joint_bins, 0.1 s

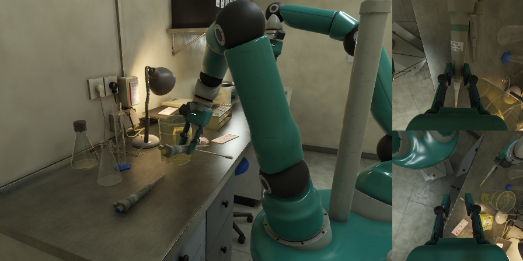R joints -35 31 58 7 104 55, 400 31 1234, -25 30 -92, 31 92 22, 32. L joints -3 -1 125 -45 65 -26, 352 332 1042, 3 35 -94, 78 57 24, 22. Torso joints 542. Camera -384 580 1343, 89 -34 -30, -36 -93 -1

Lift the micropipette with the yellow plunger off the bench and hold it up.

135 134 124 138 125 131 86 114 132 123 119 142 136 0 128
